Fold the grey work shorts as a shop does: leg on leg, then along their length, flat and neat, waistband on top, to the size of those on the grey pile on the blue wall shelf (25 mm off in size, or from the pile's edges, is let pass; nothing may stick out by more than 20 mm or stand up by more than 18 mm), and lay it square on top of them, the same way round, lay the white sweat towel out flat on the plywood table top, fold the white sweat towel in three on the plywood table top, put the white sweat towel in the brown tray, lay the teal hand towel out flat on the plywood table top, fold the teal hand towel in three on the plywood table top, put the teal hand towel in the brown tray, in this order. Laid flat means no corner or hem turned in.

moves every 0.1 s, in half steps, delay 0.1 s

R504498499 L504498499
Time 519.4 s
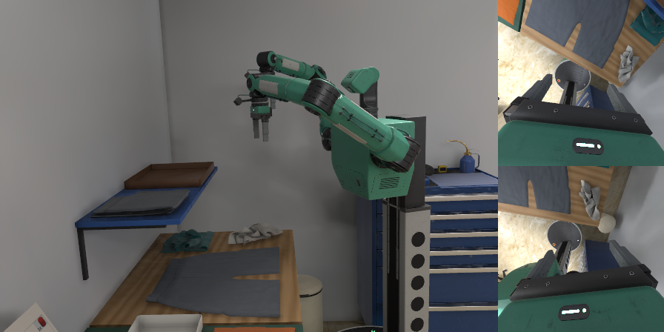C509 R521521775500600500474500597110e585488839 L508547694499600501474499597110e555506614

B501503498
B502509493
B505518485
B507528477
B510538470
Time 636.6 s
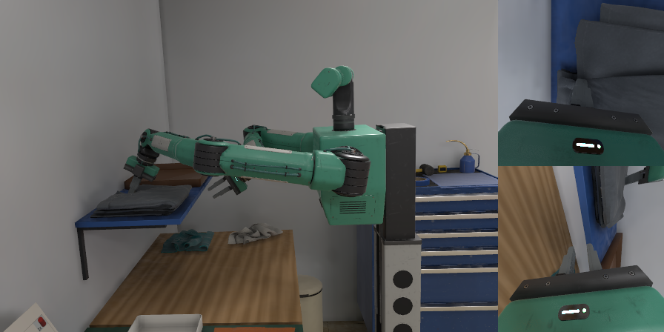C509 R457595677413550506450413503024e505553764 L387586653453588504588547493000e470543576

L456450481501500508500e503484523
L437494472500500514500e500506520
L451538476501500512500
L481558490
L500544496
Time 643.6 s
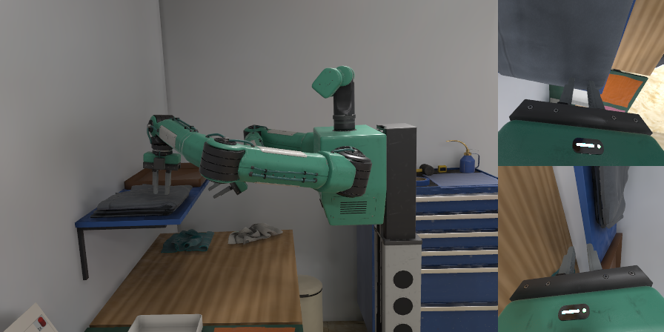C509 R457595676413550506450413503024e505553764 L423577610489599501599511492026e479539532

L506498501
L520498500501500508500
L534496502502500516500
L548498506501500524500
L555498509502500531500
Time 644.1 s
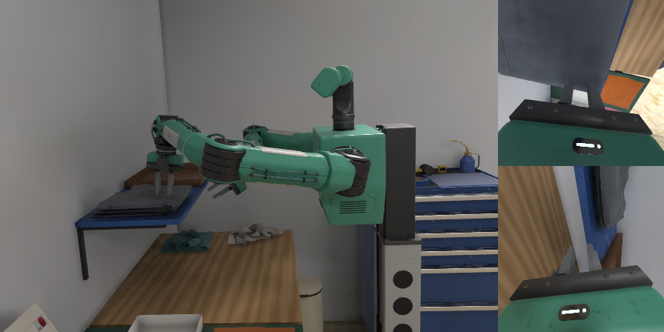C509 R456595676414550506450413503024e505553764 L426577610484599502598516492026e480539529

L555500511502500532500
L553500511502500532500
L549502512502500531500
L545502512504500531500e512494485
L541504513502500532500
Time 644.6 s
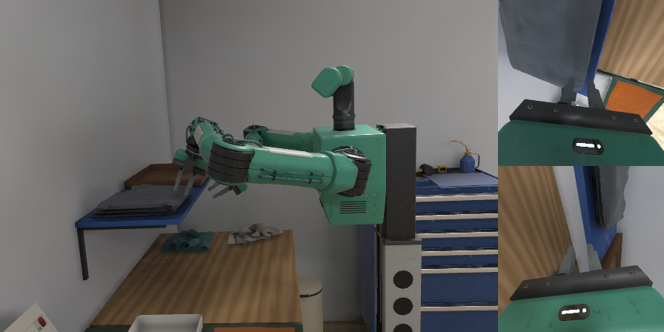C509 R457595676414550506450413503024e505553764 L439577613456590503589544493026e485538521

L537506513502500532500
L532514516502500531500
L530524520503500529500
L527534525501500528500
L523542529500500530500
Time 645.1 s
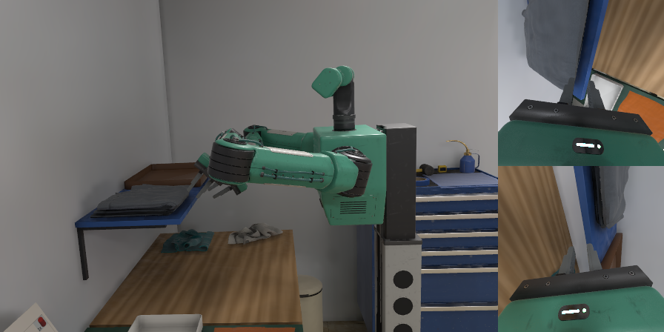C509 R457595676414550506450413503024e505553764 L448581617432573505573568495026e485539521

L520550533502500531500
L518552534503500529500
L512544530501500524500e470530547
L507532521502500518500e481518540
L507518511e490512519
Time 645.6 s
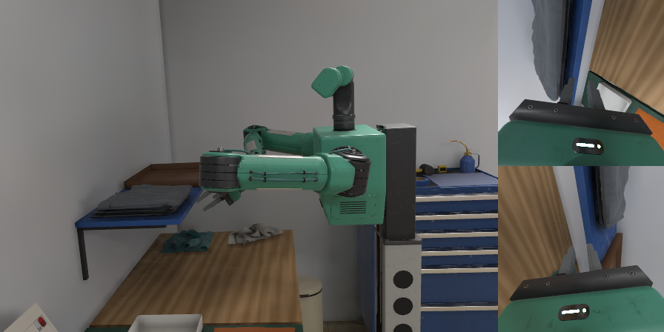C509 R456595677414550506450413503024e505553764 L452593625416554506553584496026e477546533

hold
hold
hold
hold
hold
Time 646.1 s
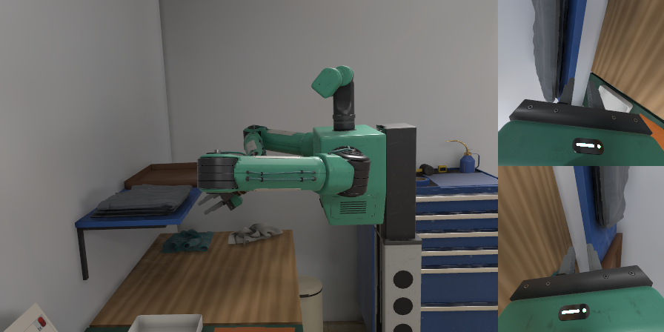C509 R457595676414550506450413503024e505553764 L453595627414550507550587497026e476548536

L500498500
L498498500
hold
hold
hold
L502476502499500494474
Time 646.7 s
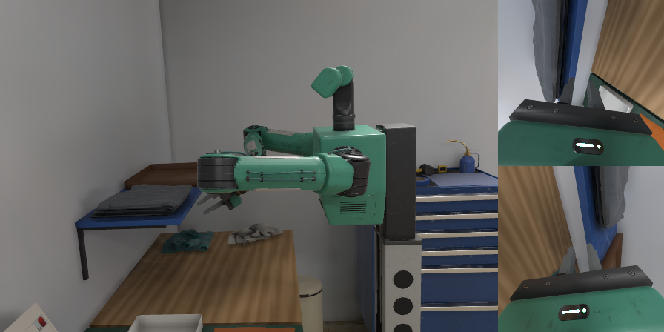C509 R456595676414550506450413503024e505553764 L452595627414550507550587497026e476548536

L499454506499500488500
L495436509498500482500
L491432511498500480500
L484440514499500478500
L474454517499500478500
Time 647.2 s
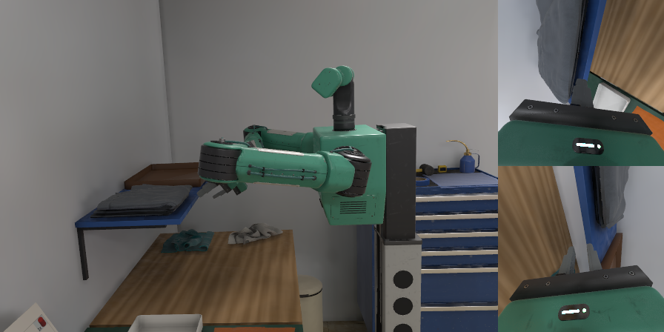C509 R457595677413550506450413503024e505553764 L451582629421562506561579495000e478540535

L455462519498500480500
L439468519500500480500e498486514
L425474519500500480500
L417478518498500482500
L419486518498500484500
